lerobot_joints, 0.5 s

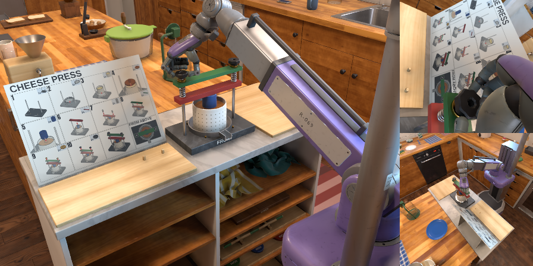R joints -9 117 143 28 -93 -45, 636 193 232, 0 -1 -100, 47 88 -1, 18, tips 17 22 104, 17 74 106, 6 36 86, -8 31 78, -18 32 70. Torso joints 562. Camera -383 698 698, 76 -42 -50, -50 -87 -3
{"j1.pos": -9.2, "j2.pos": 117.5, "j3.pos": 142.6, "j4.pos": 28.3, "j5.pos": -92.6, "j6.pos": -45.1, "grip.pos": 19, "thumb_x.pos": 16.8, "thumb_y.pos": 22.0, "thumb_z.pos": 104.5, "index_x.pos": 17.1, "index_y.pos": 73.7, "index_z.pos": 105.5, "middle_x.pos": 5.9, "middle_y.pos": 36.1, "middle_z.pos": 86.0, "ring_x.pos": -8.5, "ring_y.pos": 31.1, "ring_z.pos": 78.4, "little_x.pos": -18.2, "little_y.pos": 32.1, "little_z.pos": 70.3, "t1.pos": 562.1}

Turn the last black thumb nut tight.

{"j1.pos": -12.1, "j2.pos": 118.8, "j3.pos": 115.2, "j4.pos": 16.1, "j5.pos": -85.6, "j6.pos": -23.8, "grip.pos": 1, "thumb_x.pos": 17.0, "thumb_y.pos": 29.0, "thumb_z.pos": 103.1, "index_x.pos": 18.0, "index_y.pos": 66.0, "index_z.pos": 102.3, "middle_x.pos": 6.9, "middle_y.pos": 34.1, "middle_z.pos": 82.1, "ring_x.pos": -8.4, "ring_y.pos": 30.2, "ring_z.pos": 74.5, "little_x.pos": -16.7, "little_y.pos": 31.1, "little_z.pos": 66.4, "t1.pos": 562.1}
